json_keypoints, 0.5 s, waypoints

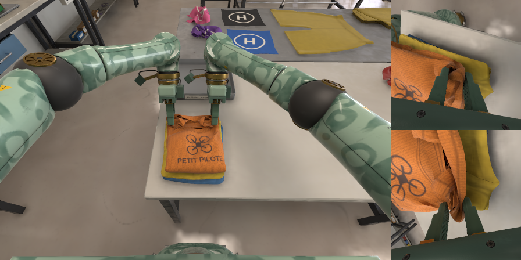R 523 -64 74, -47 0 -89, 89 0 -47, 24. L 522 80 75, -47 -1 -88, 88 0 -47, 24. Base. Head 0 54. Camera 160 0 514, 59 0 -81, 0 -100 0
{"right": {"points": [578.4, -64.0, 180.2, 503.3, -63.6, 84.1, 541.9, -63.7, 63.8]}, "left": {"points": [577.9, 80.6, 181.3, 541.1, 79.6, 65.0, 502.3, 79.5, 85.6]}, "base": [0.0, 0.0, 0.000], "head": [-0.001, 0.943]}

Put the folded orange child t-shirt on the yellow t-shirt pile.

{"right": {"points": [581.6, -63.8, 183.5, 505.9, -63.4, 87.3, 549.3, -63.5, 65.4]}, "left": {"points": [582.3, 79.8, 183.7, 548.5, 78.8, 65.9, 505.2, 78.6, 88.5]}, "base": [-0.1, 0.2, 0.000]}
